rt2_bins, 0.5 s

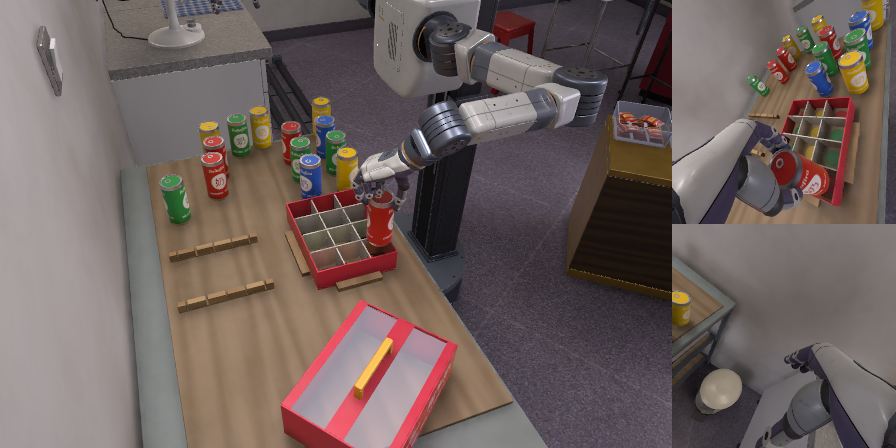R 480 -288 1133, 0 0 -100, 100 0 0, 96, tips 15 -12 123, 21 106 124, 4 106 125, -13 107 122, -28 104 102. L 379 530 1007, 1 1 -100, -70 71 0, 45, tips 15 -16 124, 24 -76 125, 6 -76 125, -10 -43 56, -22 -42 51. Camera 736 1254 1649, -26 -71 -66, -94 34 0

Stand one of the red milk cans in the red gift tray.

0 128 128 128 128 128 128 0 128 128 128 128 128 128 128 128 128 128 128 128 128 128 128 128 128 92 130 128 128 175 128 128 128 128 128 128 128 128 128 128 128 128 128 128 128
